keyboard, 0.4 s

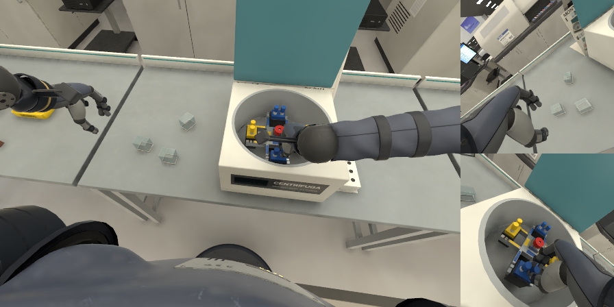R 161 493 316, 0 100 2, 13 -1 99, 7, tips 15 34 124, 24 57 125, 6 57 125, -10 43 56, -22 42 51. L -342 387 342, 0 100 0, -6 0 -100, 44, tips 15 -17 124, 24 -76 126, 7 -76 125, -10 -40 66, -21 -39 59. Base. Camera 666, 0 85 53, 100 0 0

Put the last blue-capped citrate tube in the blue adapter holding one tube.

R> r4 z4 thumb -1 -17 4 index 1 6 1 middle 1 9 3 L> x1
